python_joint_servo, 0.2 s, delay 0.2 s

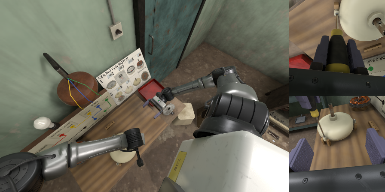R joints -17 62 -33 106 -19 46 -133, 277 -254 1000, 26 96 -9, 96 -26 0, 94. L joints 87 -6 -127 118 -112 59 -101, 250 -56 1019, 0 0 -100, 79 61 0, 29. Torso joints 546. Base. Camera 193 -52 1674, 23 -37 -90, -85 -53 0
right.servo_j([-0.297, 1.077, -0.569, 1.855, -0.340, 0.797, -2.319])
right.gripper.move(0.094)
left.servo_j([1.526, -0.111, -2.224, 2.057, -1.953, 1.035, -1.766])
left.gripper.move(0.029)
torso.move(0.546)
base.move(0.000, 0.000, 0.000)

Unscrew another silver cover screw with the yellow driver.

right.servo_j([-0.298, 1.078, -0.568, 1.857, -0.339, 0.797, -2.320])
left.servo_j([1.385, -0.017, -2.113, 2.054, -2.015, 1.198, -0.957])
left.gripper.move(0.000)
